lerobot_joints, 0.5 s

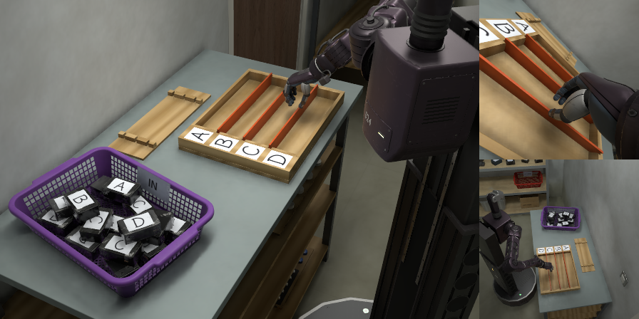R joints 75 141 -128 136 5 -29 85, 128 -447 85, 4 -1 -100, 78 -63 3, 17, tips 12 24 105, 17 54 105, 3 54 105, -11 55 102, -24 56 92. Torso joints 728. Base. Camera 606 836 924, -19 -77 -61, -97 23 1
{"j1.pos": 75.4, "j2.pos": 140.6, "j3.pos": -128.1, "j4.pos": 135.7, "j5.pos": 5.3, "j6.pos": -29.5, "j7.pos": 85.3, "grip.pos": 21, "thumb_x.pos": 12.1, "thumb_y.pos": 24.5, "thumb_z.pos": 104.9, "index_x.pos": 17.5, "index_y.pos": 54.2, "index_z.pos": 105.4, "middle_x.pos": 3.4, "middle_y.pos": 53.8, "middle_z.pos": 105.3, "ring_x.pos": -10.5, "ring_y.pos": 54.6, "ring_z.pos": 102.4, "little_x.pos": -23.7, "little_y.pos": 56.4, "little_z.pos": 92.0, "t1.pos": 728.5, "forward.pos": 0.0, "left.pos": 0.0, "turn_left.pos": 0.0}

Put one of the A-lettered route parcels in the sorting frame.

{"j1.pos": 70.9, "j2.pos": 141.6, "j3.pos": -123.7, "j4.pos": 137.7, "j5.pos": 7.0, "j6.pos": -28.6, "j7.pos": 86.4, "grip.pos": 22, "thumb_x.pos": 12.2, "thumb_y.pos": 23.4, "thumb_z.pos": 105.1, "index_x.pos": 17.5, "index_y.pos": 54.8, "index_z.pos": 105.7, "middle_x.pos": 3.3, "middle_y.pos": 53.9, "middle_z.pos": 105.3, "ring_x.pos": -10.5, "ring_y.pos": 54.7, "ring_z.pos": 102.4, "little_x.pos": -23.6, "little_y.pos": 56.5, "little_z.pos": 92.0, "t1.pos": 727.9, "forward.pos": 0.1, "left.pos": -0.1, "turn_left.pos": 0.0}
